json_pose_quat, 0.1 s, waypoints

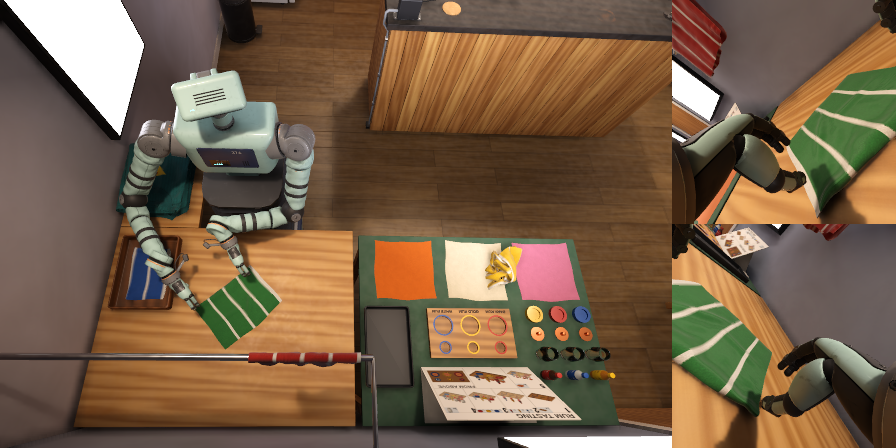R 518 -159 82, 27 20 -94, 77 54 34, 40, tips 12 13 104, 18 66 106, 3 66 105. L 397 14 82, 28 20 -94, -77 -54 -34, 39, tips 12 -14 104, 18 -65 105, 3 -65 105. Base. Camera 758 316 1495, -37 4 -93, 0 100 4
{"right": {"position": [0.518, -0.159, 0.082], "rotation": [0.078, 0.452, 0.875, 0.152], "gripper": 0.040, "thumb": [0.012, 0.013, 0.104], "index": [0.018, 0.066, 0.106], "middle": [0.003, 0.066, 0.105]}, "left": {"position": [0.397, 0.014, 0.082], "rotation": [0.157, -0.873, 0.455, -0.077], "gripper": 0.039, "thumb": [0.012, -0.014, 0.104], "index": [0.018, -0.065, 0.105], "middle": [0.003, -0.065, 0.105]}, "base": [0.000, 0.000, 0.000]}

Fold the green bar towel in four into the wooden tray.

{"right": {"position": [0.509, -0.155, 0.093], "rotation": [0.067, 0.539, 0.832, 0.116], "gripper": 0.042, "thumb": [0.013, 0.012, 0.104], "middle": [0.003, 0.067, 0.105]}, "left": {"position": [0.434, 0.033, 0.091], "rotation": [0.120, -0.829, 0.542, -0.067], "gripper": 0.041, "thumb": [0.013, -0.012, 0.104], "index": [0.018, -0.066, 0.105], "middle": [0.003, -0.066, 0.105]}, "base": [0.000, 0.000, 0.001]}
